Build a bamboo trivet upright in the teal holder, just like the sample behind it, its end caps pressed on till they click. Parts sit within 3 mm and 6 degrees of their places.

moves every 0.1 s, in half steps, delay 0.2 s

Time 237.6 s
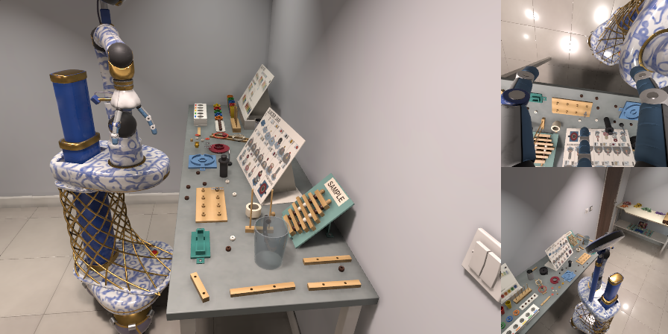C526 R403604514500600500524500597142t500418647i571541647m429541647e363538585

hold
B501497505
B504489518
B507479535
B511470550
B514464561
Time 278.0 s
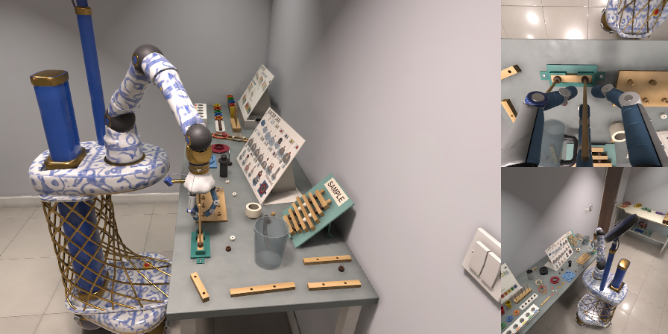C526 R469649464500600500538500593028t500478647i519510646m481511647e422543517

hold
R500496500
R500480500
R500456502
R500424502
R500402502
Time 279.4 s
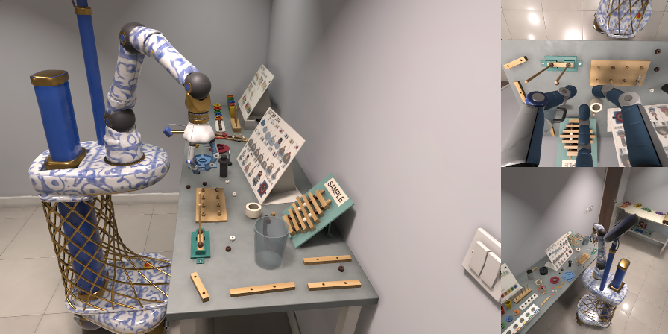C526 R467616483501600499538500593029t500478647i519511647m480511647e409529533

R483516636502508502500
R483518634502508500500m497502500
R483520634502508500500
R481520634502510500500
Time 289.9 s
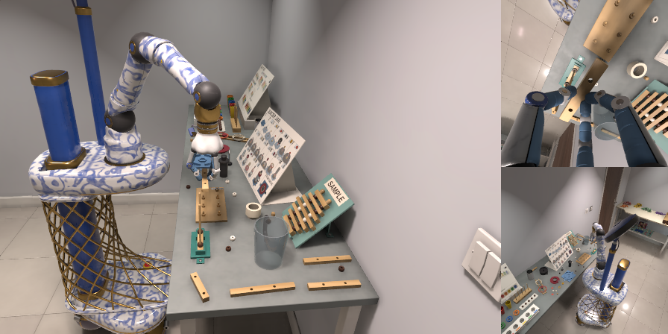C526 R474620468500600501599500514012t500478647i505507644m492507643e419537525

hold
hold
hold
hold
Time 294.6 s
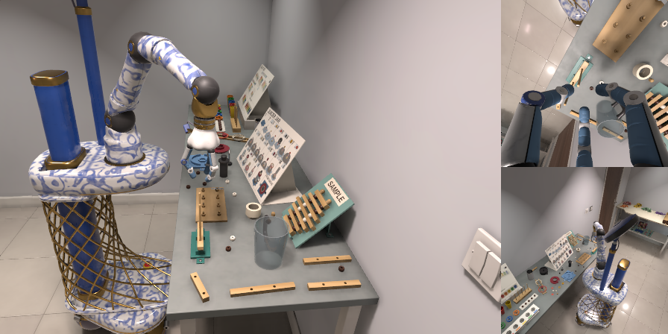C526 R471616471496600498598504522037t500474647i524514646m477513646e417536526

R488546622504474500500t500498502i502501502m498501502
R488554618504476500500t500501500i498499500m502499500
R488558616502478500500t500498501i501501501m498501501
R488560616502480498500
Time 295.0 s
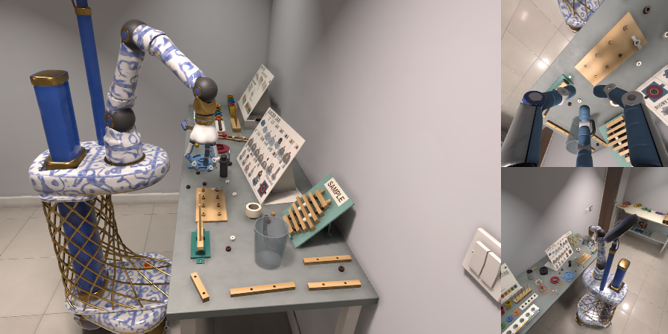C526 R468624497498600499591503540033t500476646i521512646m479512646e408528539

R490562614502482498500t500499500
R488566612502480500500
R488568610502480500500
R490570608502480498500
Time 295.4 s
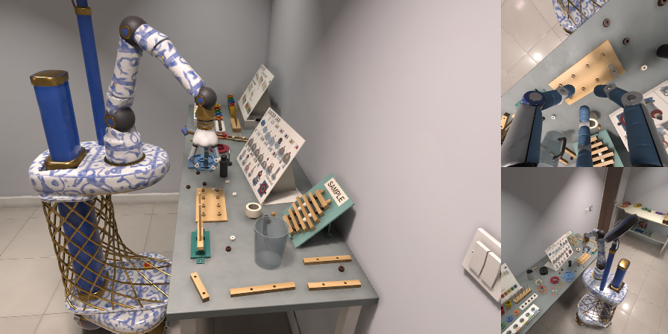C526 R466639524499600499584502555034t500475647i522513646m478513646e405526546

R490572600502480498500
R490572590502482498500
R494558568502488498500
R496540544502494500500
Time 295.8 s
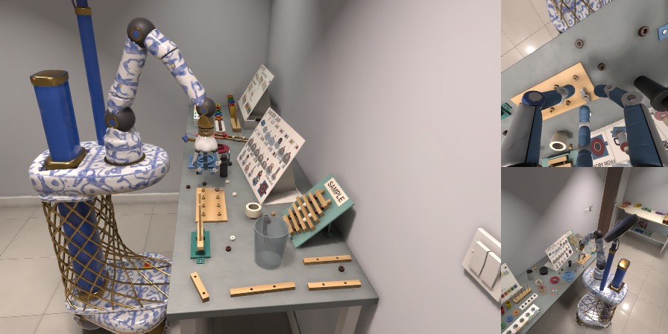C526 R464652543499600499576501565035t500475646i522513646m478513647e410527549

R498518520
hold
hold
R500500498
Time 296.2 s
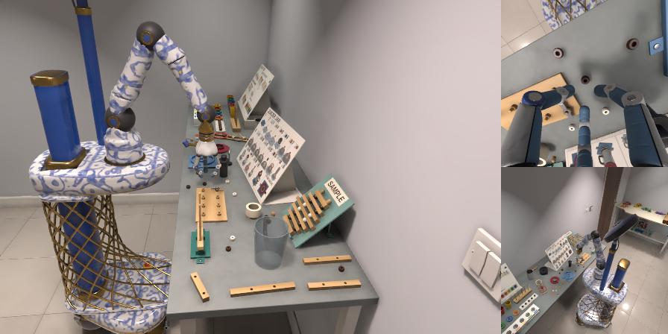C526 R463659552500600499573501568035t500475646i522513646m478513647e416529552

R500504500t500502500i498499500m502499500
R496518504t500502499i497498499m503498499
R490534506t500506498i493495497m508496497
R490544506t500501500i500499500m501499500
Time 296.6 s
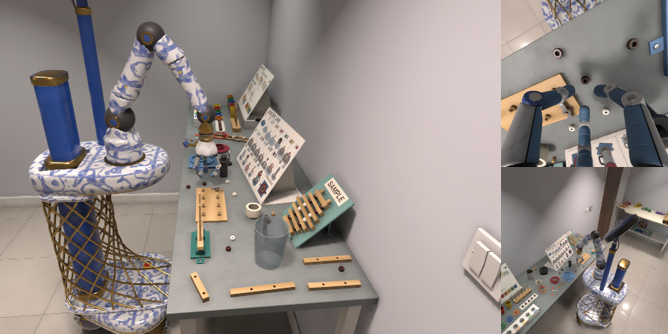C526 R463661552500600500573500568032t500476646i520512646m479512646e417530552

R494546506t500503500i497498499m503498499
R496538504t500499502i502502502m498501502
R498528500t500501500i498499500m502499500
R498514498t500499500i502501501m498501501
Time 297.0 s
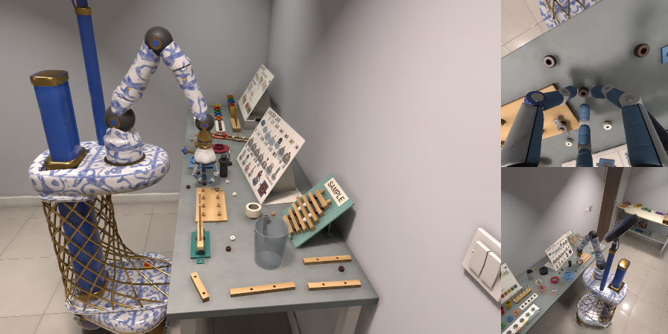C526 R461670553500600500573501568025t500479646i518510645m482510645e424534552

R500506500
Rt500503501i498498501m503498501
Ri498499501m502499501
Rm503498501
Rt500505500i496498500m504498500
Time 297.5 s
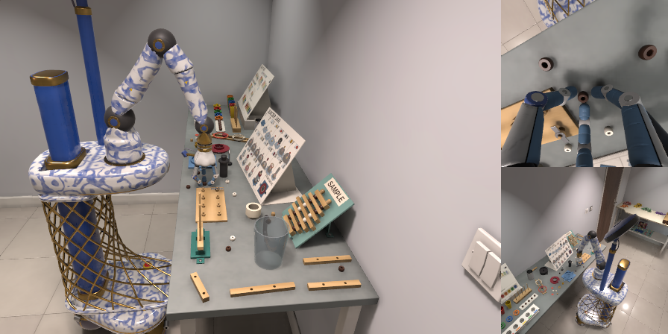C526 R461671553500600500573500568025t500479646i518510646m483510646e426535552

Rt500505500m504498500
Rt500505500i496498500m504498500
Rt500505500i497498500m504498500
Rt500501499i499499499m501499499
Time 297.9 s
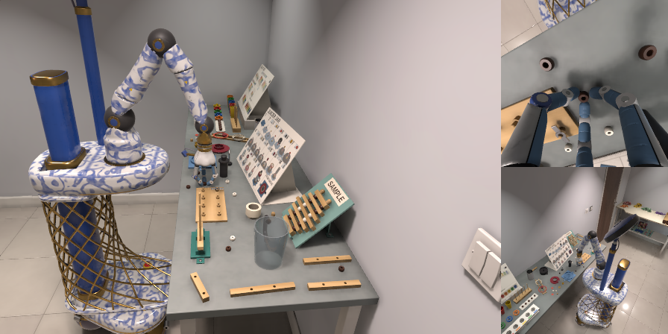C526 R461671553500600499573501568017t500483647i514508646m486508646e425535552

Rt500504498i495497497m505497497
Rt500507496i491494495m509494495
Rt500509496i490494495m510494495
hold
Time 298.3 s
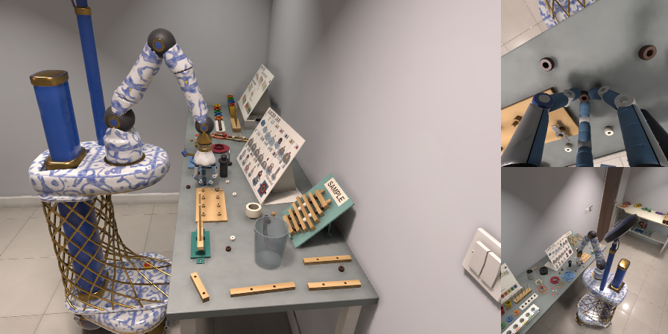C526 R461671553500600499573501568014t500484646i513508646m488508646e425535552

hold
R500484500
R502460496
R502430474
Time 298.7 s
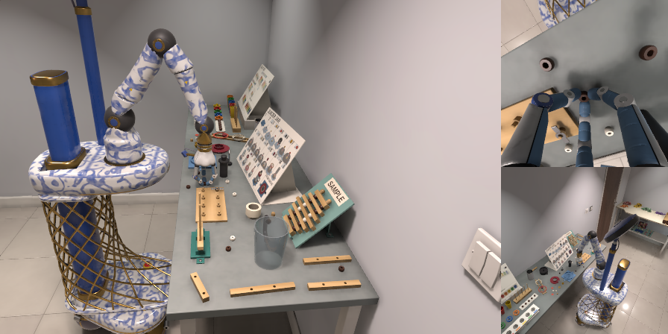C526 R461671553499600499573501568012t500485646i512507645m489507646e426535552

R502410448
R504408420500496500500
R508416398500492500500m508493495
R510424382500490500500
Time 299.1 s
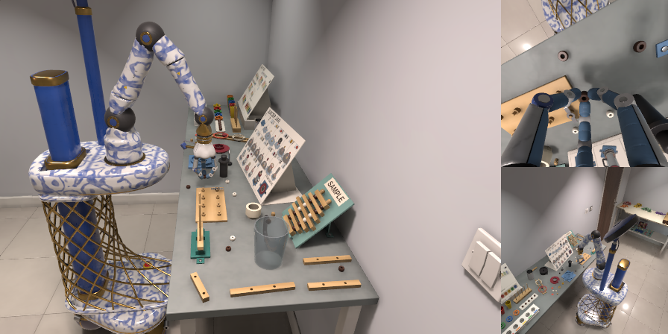C526 R462656546500600500573500568012t500485646i512507646m489507646e410527549

R510430376500488502500
R508434376500484502500
R510438376498482500500
R510442372498482500500
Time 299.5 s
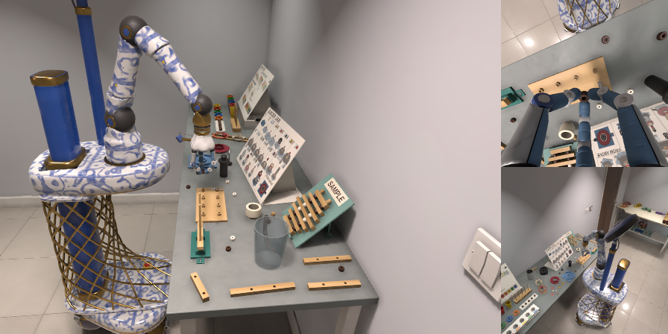C526 R463642525500600501568499573012t500485646i512507646m488507646e404525545

R510446372498482500500
R511452370498482500500
R513456368498480500500
R515464366498478500500
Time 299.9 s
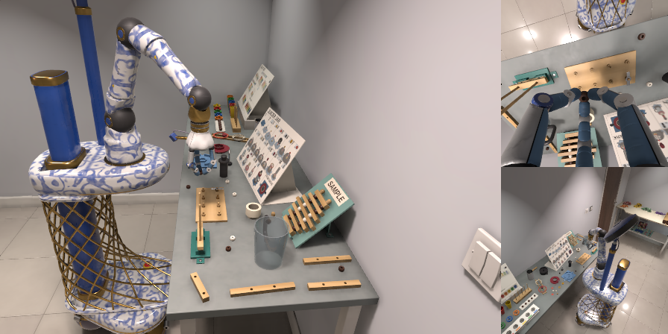C526 R465628495500600500557499582012t500485646i512507646m488507646e406528535

R517472366498480500500
R521484370498482500500
R526496378498484500500
R524508406498488500500
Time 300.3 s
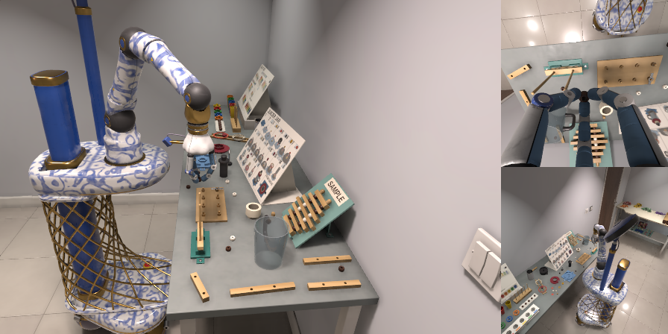C526 R468622470500600500545500589012t500485646i512507646m488507646e412534525

R518510438
R512506470
hold
hold
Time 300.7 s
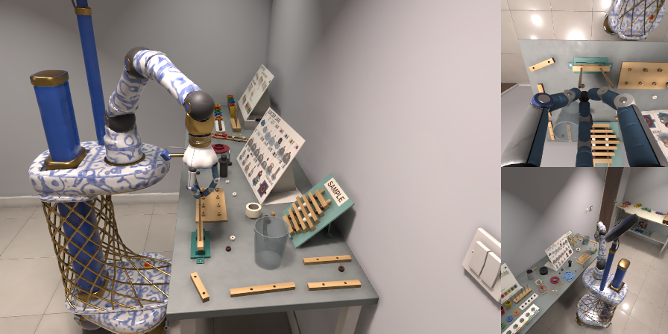C526 R472622450499600500537500593012t500485646i512507646m488507646e419546511

R500500502
hold
hold
hold
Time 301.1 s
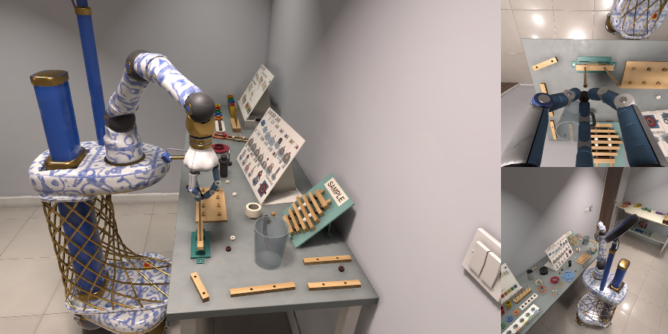C526 R472622448500600500537500593012t500485646i512507646m488507646e419547510

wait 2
R494514502
R488528502
R494526500
R502518500
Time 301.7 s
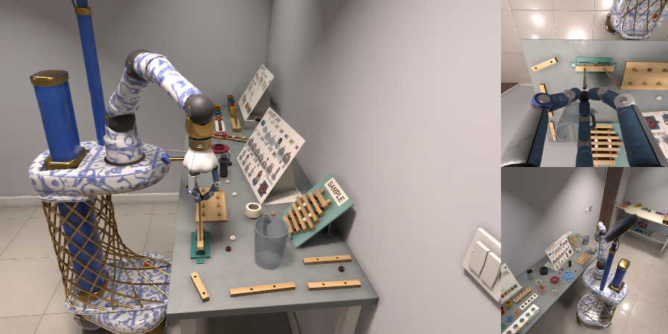C526 R471624449500600500538500593012t500485646i512507646m488507646e419546510

R502512502
R500506500
R498502500
hold
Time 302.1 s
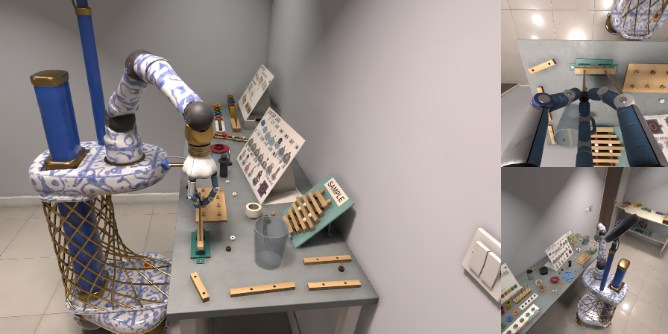C526 R471628449500600500538500593012t500485646i512507646m488507646e419547510

hold
Ri492494496m509494495
R500502500
R500514500
R500532500
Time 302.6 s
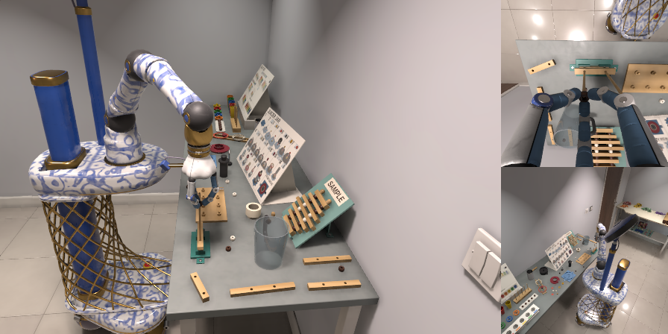C526 R471628449500600500538500593012t500485646i512507646m488507646e419547510

R500546500
R500554500
R500556500
R500556500
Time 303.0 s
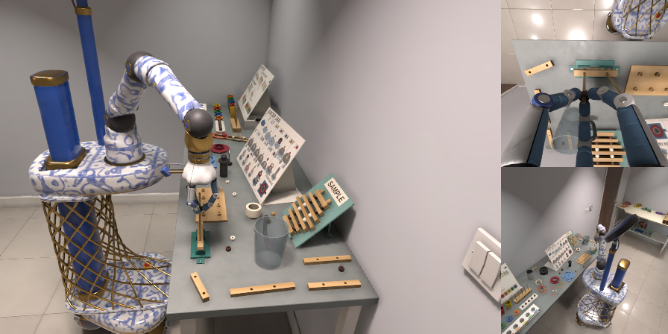C526 R471636449500600500538500593012t500485646i512507646m488507646e420549508

R500550500
R500540500t500506497i494496496m507495496
R500522500t500502499i498498499m502498499
R500508500t500499500i501500500m499500500
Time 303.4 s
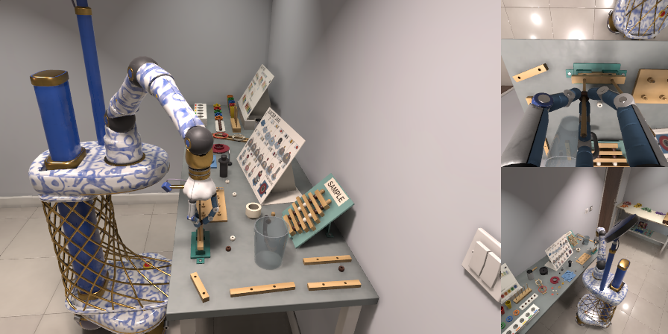C526 R471646449500600500538500593012t500485646i512507646m488507646e422551506

Rt500499500i501501500m499501500
Rt500498500i502501500m498501500
Rt500498500i502501500m498501500
Rt500495500i504502500m495503500
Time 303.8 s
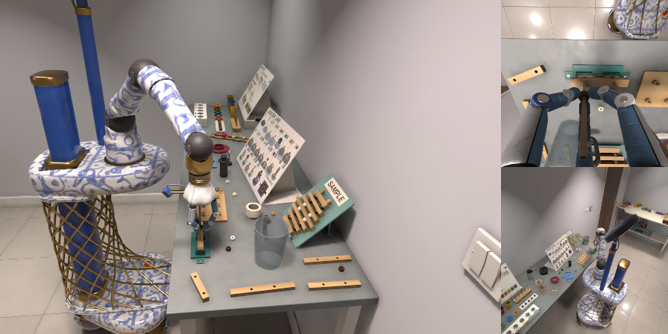C526 R471649449500600500538500593016t500483646i514508646m487508646e422552506

Rt500496500i504502500
Ri503502500m496502500
hold
hold
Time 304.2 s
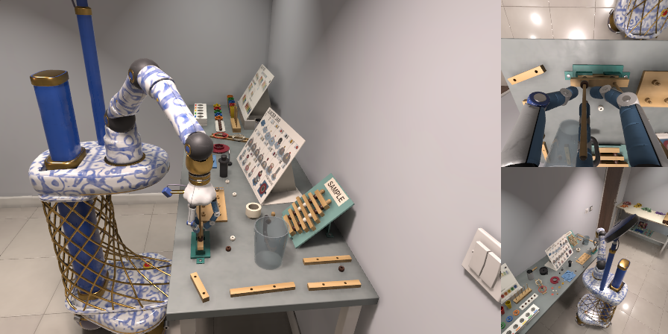C526 R471649449500600500538501593025t500479646i517510646m483510646e422552506

hold
R500478500
R500452500
R500422500
